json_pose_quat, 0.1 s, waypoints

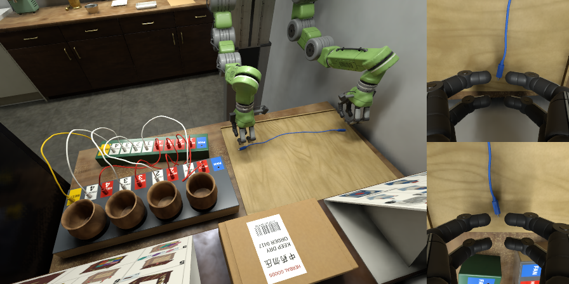R 595 -226 940, 4 0 -100, 100 7 4, 16, tips 19 -16 130, 18 16 130, -18 16 130, -18 -16 130. L 589 235 941, 4 0 -100, -100 5 -4, 16, tips 18 16 131, 18 -16 130, -18 -16 130, -18 16 131. Base. Camera 1123 -414 1544, -66 9 -75, 18 98 -4
{"right": {"position": [0.595, -0.226, 0.940], "rotation": [0.015, 0.681, 0.732, 0.014], "gripper": 0.016, "thumb": [0.019, -0.016, 0.130], "index": [0.018, 0.016, 0.130], "middle": [-0.018, 0.016, 0.130], "ring": [-0.018, -0.016, 0.130]}, "left": {"position": [0.589, 0.235, 0.941], "rotation": [0.015, -0.687, 0.726, -0.016], "gripper": 0.016, "thumb": [0.018, 0.016, 0.131], "index": [0.018, -0.016, 0.130], "middle": [-0.018, -0.016, 0.130], "ring": [-0.018, 0.016, 0.131]}, "base": [0.000, 0.000, 0.000]}

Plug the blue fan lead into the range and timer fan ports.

{"right": {"position": [0.589, -0.197, 0.899], "rotation": [0.003, 0.621, 0.783, 0.002], "thumb": [0.019, -0.016, 0.131]}, "left": {"position": [0.582, 0.217, 0.900], "rotation": [0.002, -0.633, 0.774, -0.002], "index": [0.018, -0.016, 0.131], "middle": [-0.018, -0.017, 0.130], "ring": [-0.018, 0.016, 0.130]}}
